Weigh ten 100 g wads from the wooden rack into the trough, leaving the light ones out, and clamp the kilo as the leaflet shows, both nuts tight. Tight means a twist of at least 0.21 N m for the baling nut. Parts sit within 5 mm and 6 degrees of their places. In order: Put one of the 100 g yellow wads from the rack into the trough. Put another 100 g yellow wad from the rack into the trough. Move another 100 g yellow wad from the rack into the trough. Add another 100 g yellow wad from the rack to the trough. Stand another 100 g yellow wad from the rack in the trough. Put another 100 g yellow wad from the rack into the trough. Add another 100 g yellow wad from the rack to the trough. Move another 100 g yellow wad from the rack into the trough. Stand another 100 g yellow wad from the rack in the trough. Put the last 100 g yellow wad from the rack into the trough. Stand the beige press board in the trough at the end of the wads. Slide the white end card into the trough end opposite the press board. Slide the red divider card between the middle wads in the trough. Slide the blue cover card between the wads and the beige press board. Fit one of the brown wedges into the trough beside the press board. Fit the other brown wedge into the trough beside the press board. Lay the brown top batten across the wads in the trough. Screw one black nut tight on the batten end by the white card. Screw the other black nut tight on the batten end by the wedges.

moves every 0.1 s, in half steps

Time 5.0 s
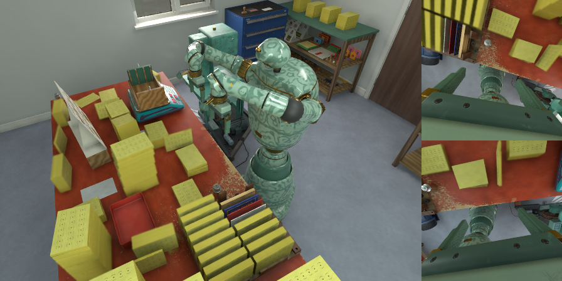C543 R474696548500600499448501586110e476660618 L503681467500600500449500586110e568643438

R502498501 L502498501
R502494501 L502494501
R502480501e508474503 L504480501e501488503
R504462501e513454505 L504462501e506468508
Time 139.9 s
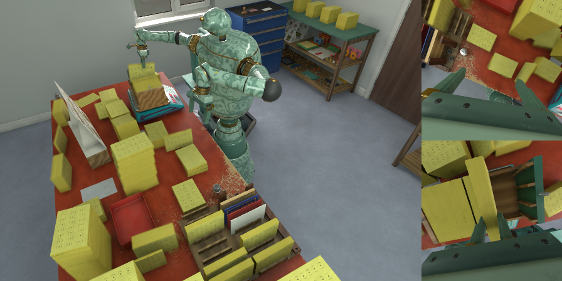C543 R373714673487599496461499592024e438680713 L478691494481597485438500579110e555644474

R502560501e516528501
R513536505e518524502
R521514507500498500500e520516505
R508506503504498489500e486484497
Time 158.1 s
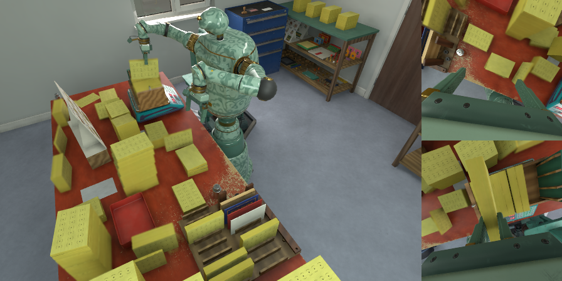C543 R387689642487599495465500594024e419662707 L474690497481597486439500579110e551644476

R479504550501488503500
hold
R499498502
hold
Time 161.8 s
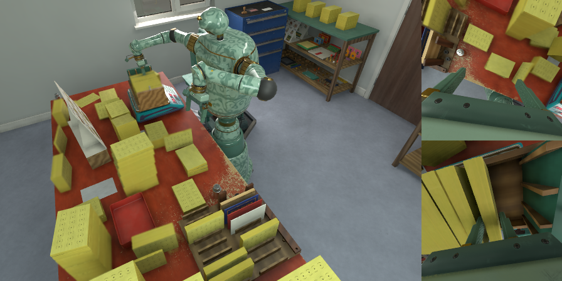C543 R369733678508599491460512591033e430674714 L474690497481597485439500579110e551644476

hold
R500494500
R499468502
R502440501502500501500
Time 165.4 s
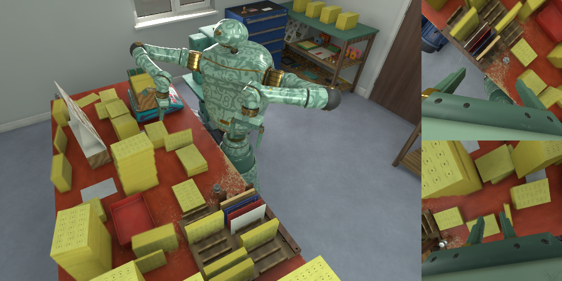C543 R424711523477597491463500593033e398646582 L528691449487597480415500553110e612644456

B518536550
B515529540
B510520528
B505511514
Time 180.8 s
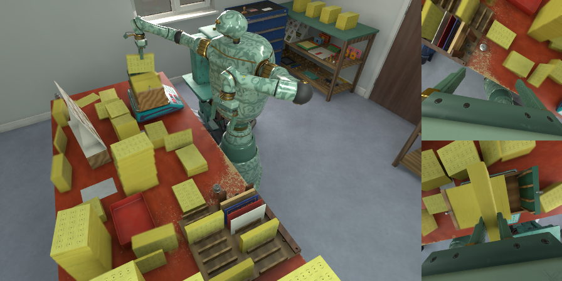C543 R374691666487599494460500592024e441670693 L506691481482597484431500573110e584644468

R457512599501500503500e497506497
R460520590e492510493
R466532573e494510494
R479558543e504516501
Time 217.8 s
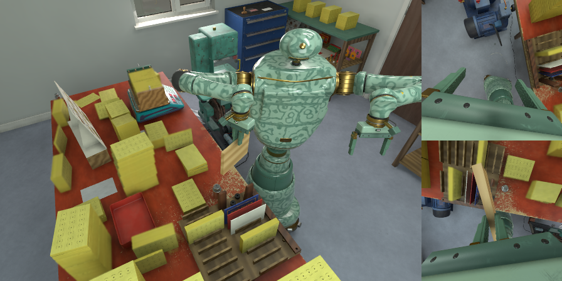C543 R519685442495600494424500564014e465637489 L644691426498597476400500507110e711644471

R495498502498500499500 B494483479
B492478473
B491474467
B489470461
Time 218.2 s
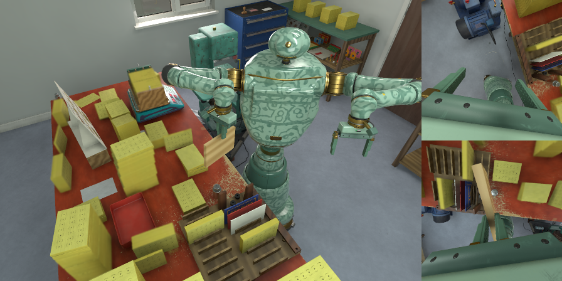C543 R504685451495600494428500570014e453637503 L628691426496597476401500514110e697644465

B487466456
B486463452
B485460449
B483457445
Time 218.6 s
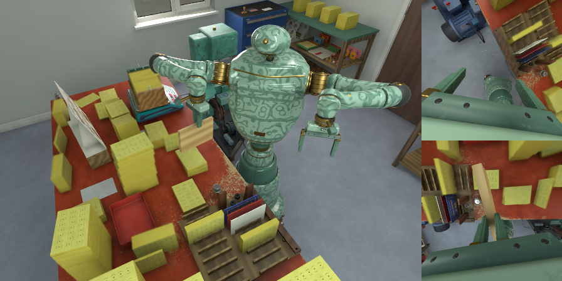C543 R475685475494600495441500581014e435637530 L593691430493597477405500530110e671644458

B482455443
B482453441
B482453439
B481452438
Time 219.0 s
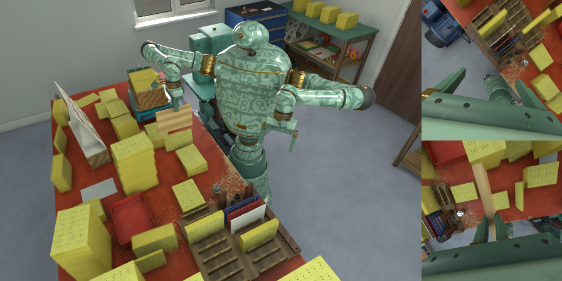C543 R450685503493600496454501589014e418637568 L560691440489597479411500545110e638644455

R502498501 B481452438
B482453439
B482454441
B482455443
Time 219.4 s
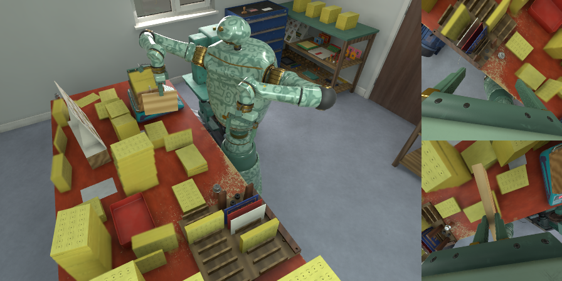C543 R425685544493600497473501596014e408637609 L519691459485597481422500562110e603644457

B483457445
B485460448
B486463452
B487466457
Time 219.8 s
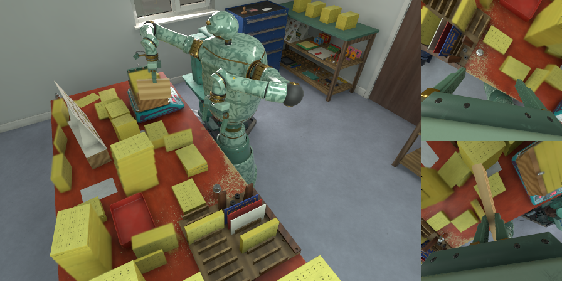C543 R412685577492600498488501599014e405637645 L493691479482597484432500573110e575644465

B489470462
B491474467
B493478473
B494483479
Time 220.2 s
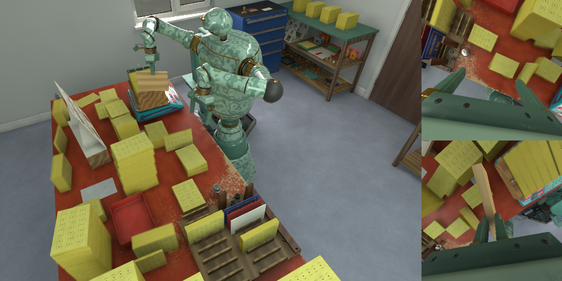C543 R407685598492600499498501600014e406637668 L478690494481597485439500579110e557644472

B496489485
B498493491
hold
hold
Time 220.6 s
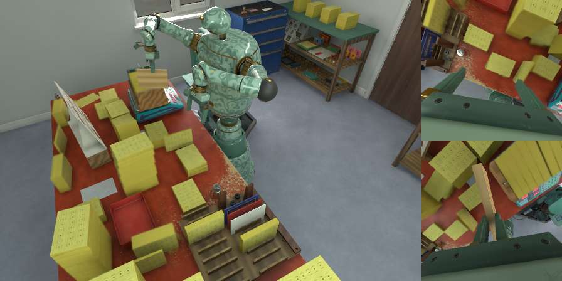C543 R406685603492600499500501600014e407637675 L475690497481597486441500581110e551644475

hold
hold
hold
hold
hold
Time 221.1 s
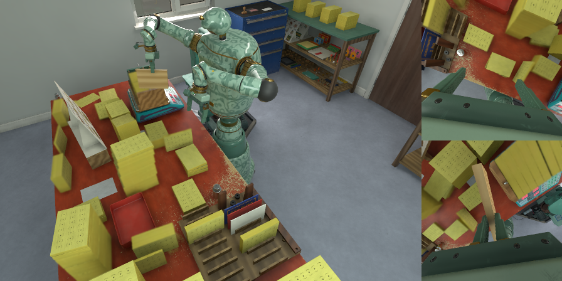C543 R406685603492600500500500600014e407637675 L475690497480597486441500581110e551644475

R483498536499494502500
R466500575499488502500
R460500592499486502500
R459500589501488503500
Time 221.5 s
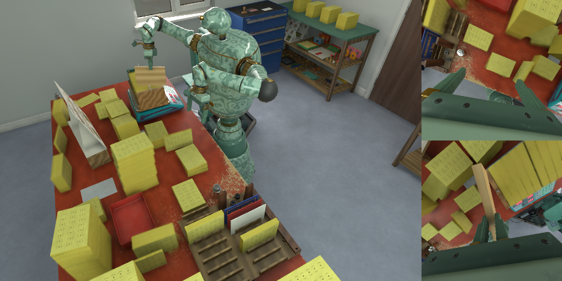C543 R400685616491600498493501600014e411644687 L475690497480597486441500581110e552644474

R457500587501488503500
R458500585501486503500
R459500589501486503500
R459500589501486503500
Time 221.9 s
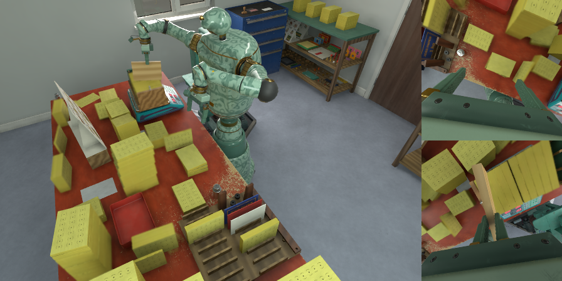C543 R391686634490599497483501599014e419655701 L475691497480597486441500581110e552644474

R457500589501486503500
R457500587501488503500
R457500587501488504500
R457500589501486504500
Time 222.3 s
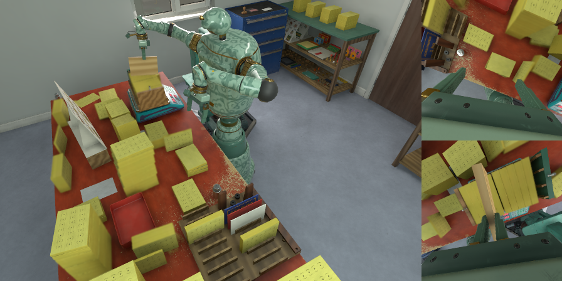C543 R383686651489599496474501597014e427663709 L475691497480597486441500581110e552644474

R457500589501486503500
R457500589501486503500
R457500589501488504500
R461500582501488504500
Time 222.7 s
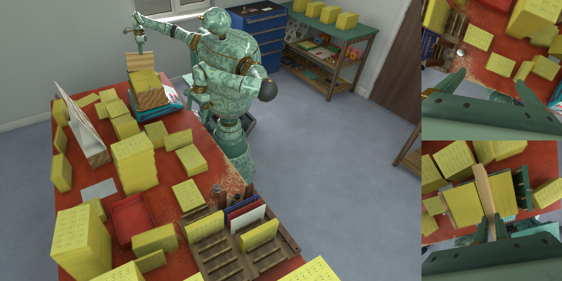C543 R373687672487599495463500593014e432667712 L475691497480597486441500581110e552644474

R477498554
hold
hold
R501498498
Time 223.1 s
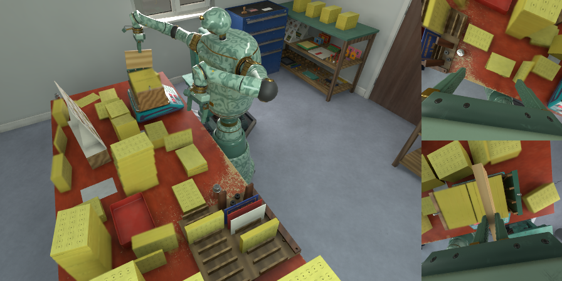C543 R370687679487599495460500592014e432668713 L475690497480597486441500581110e552644474

R496500505
R482504538
R467508571
R465516577
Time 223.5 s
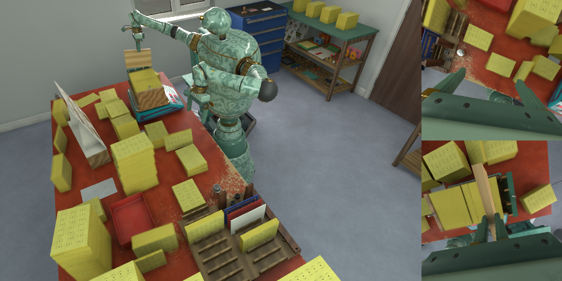C543 R366688687487599494460500592014e433668713 L475691497480597486441500581110e551644474

R472524562502498501500
R486534535
R496540511501500503500
R502542501
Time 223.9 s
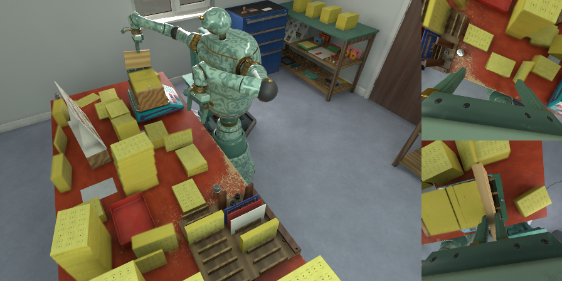C543 R362695695487599495460499591014e434670714 L475691497480597486441500581110e552644474

R502540501e509522503
R500546500e508520503
R499552497e511518504
R500556500e511518504
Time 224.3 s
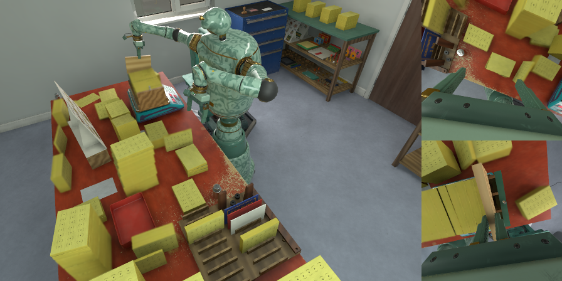C543 R362706695487599495460499592014e436675715 L475690497481597486441500581110e552644474

R500556500e508522501
R500556500
R504550501
R515534505
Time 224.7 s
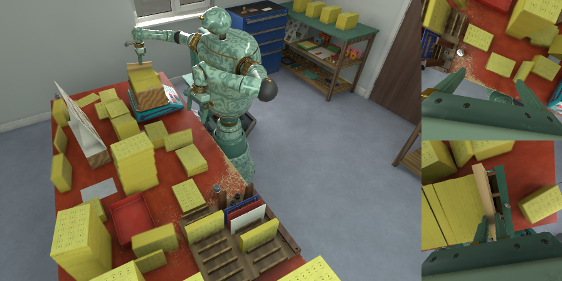C543 R362718695487599495460499592014e439679715 L475691497481597486441500581110e551644474

R521514507501500498500
R506506502504500489500
R487508495509500480500
R485516495510500476500
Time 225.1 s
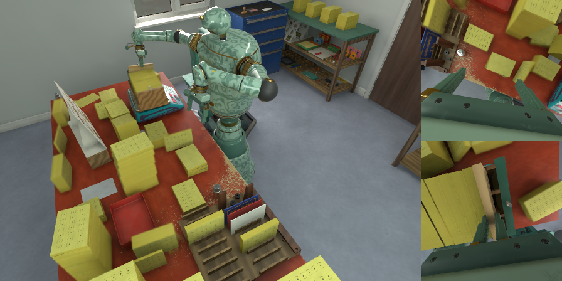C543 R363721696493600498460500591014e436676714 L475690497480597486441500581110e552644475

R489520496508500482500
R494522500506500489500
R495518502505500493500
R497510501
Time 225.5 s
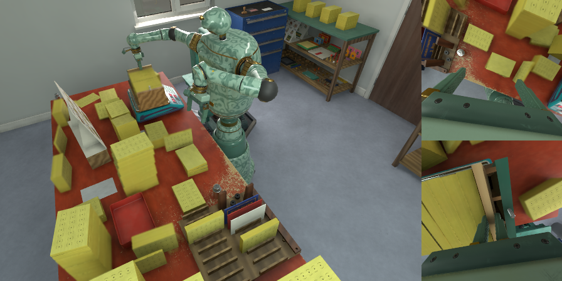C543 R360726695502600501460500592014e430670711 L475690497480597486441500581110e551644474

R500504500503500497510
R502500501503500499509
R504494501500500500500
R503468499
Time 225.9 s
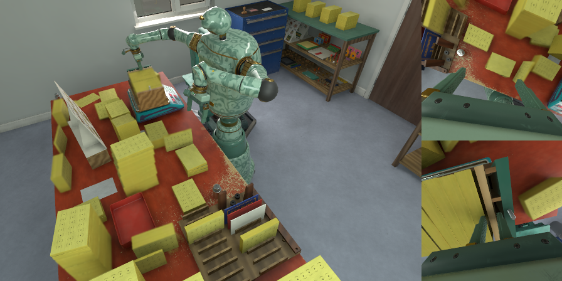C543 R360726695503600502460499591023e429669711 L475690497480597486441500581110e551644474

R505442491
R521436465498502506500
R538446439497504509500
R547468419497508509500
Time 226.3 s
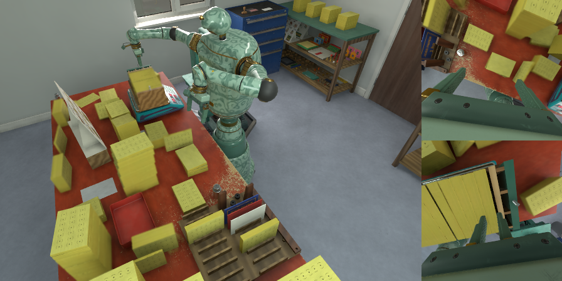C543 R363716690500600501461499592023e432671712 L475691497481597486441500581110e551644474

R548488409497512508500
R548498404496514505500
R549498401496512505500
R549498402498512506500
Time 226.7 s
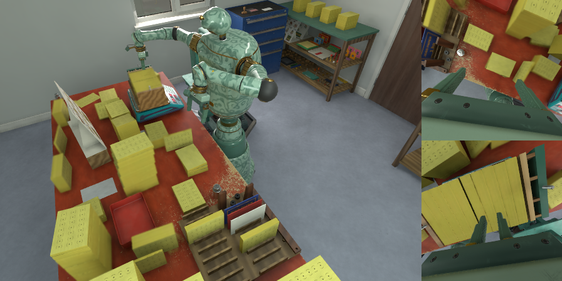C543 R374713668492600500470498595023e433670713 L475691497481597486441500581110e551644474

R550498403498512506500
R550498403495514507500
R549496402495514507500
R549496402496512505500
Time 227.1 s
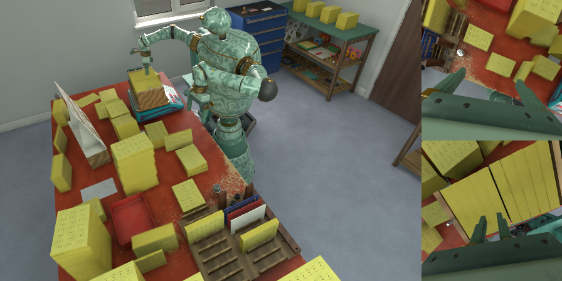C543 R384712647486599500480497598023e428665709 L475690497481597486441500581110e551644474

R550498403496512505500
R550498403495512507500e446458448 Le499500502
R550498403495512507500
R548496404497514508500
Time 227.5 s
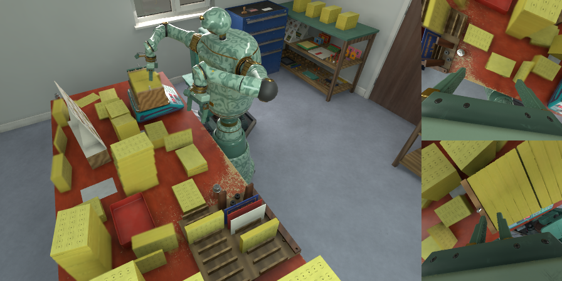C543 R394711626481598500489498599023e416656698 L475691497481597486441500581110e551644475

R550498405498514506500
R550498405495512507500
R546498410495510507500
R530498445497506503500
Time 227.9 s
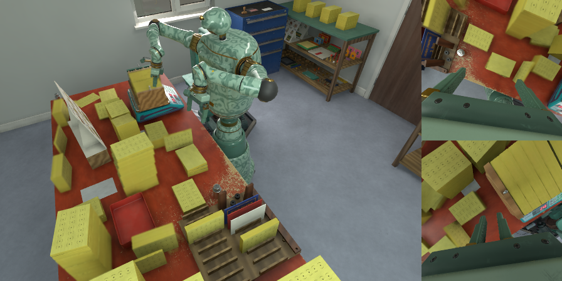C543 R404711606475597501498499600023e405645676 L475691497481597486441500581110e551644475

R513498481
R503500499
hold
hold
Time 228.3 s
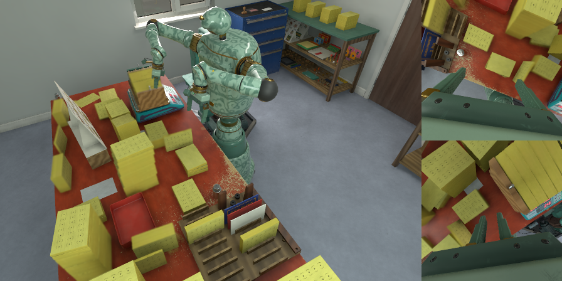C543 R406711604475597500499500600023e404644673 L475690497480597486441500581110e551644475

B501503505
B503509514
B505516523
R504498495 B507523532
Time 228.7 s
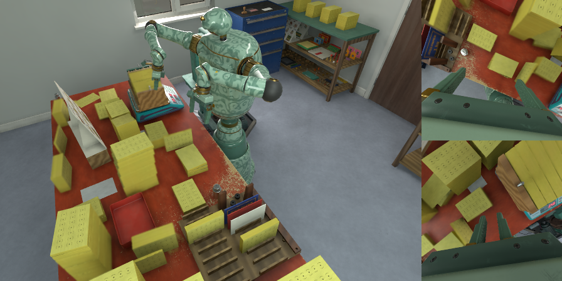C543 R407711596475597499495500600023e403644665 L480690492481597485438500578110e558644472

B509530542
B511536550
B512541557
B512546564
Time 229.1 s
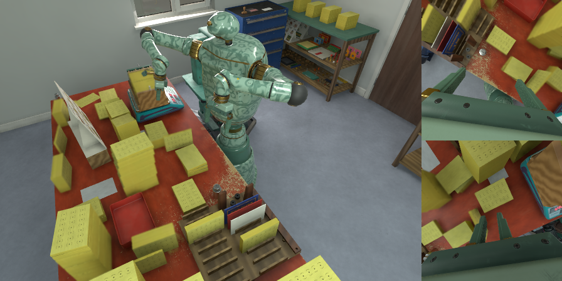C543 R415711564476597495481500598023e401644632 L503690472484597482427500568110e583644464

B513550570
B514553575
B515555578
B515558580
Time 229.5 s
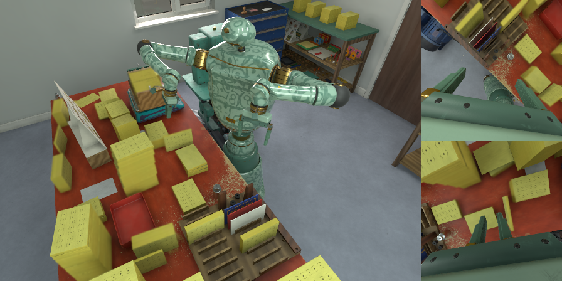C543 R437711520478597490460500591023e408644584 L543691450488597479414500551110e622644460

B515558581
B515558581
B514557579
B514555577
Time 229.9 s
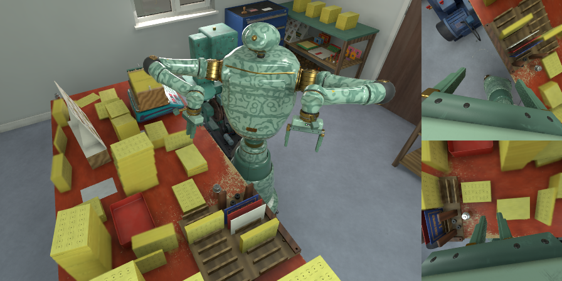C543 R471711479480597485439500579023e428644534 L591691436493597477404500528110e665644465

B514551573
B513548568
B512544561
B511539554
